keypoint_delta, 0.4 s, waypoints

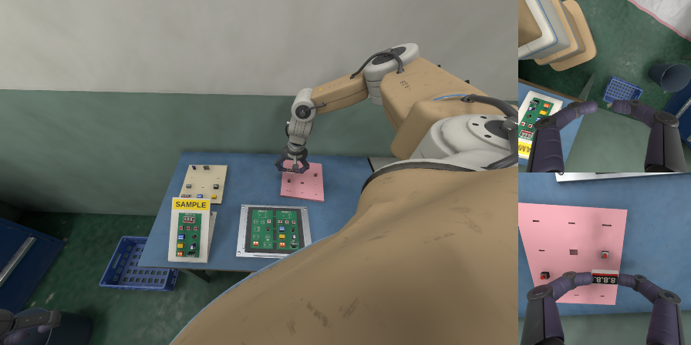R 130 607 464, 0 100 0, -99 0 14, 30, tips 0 -23 129, 0 23 130. L -416 460 -27, 0 100 0, -93 0 -38, 19, tips 0 18 130, 0 -17 130. Base. Head -40 53. Camera 660, 0 80 60, 100 0 0

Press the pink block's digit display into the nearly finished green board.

R479500373486499504516500495t500517491i500474485 L500500500496500498504500501t500500500i500500500 B500500500 E500500
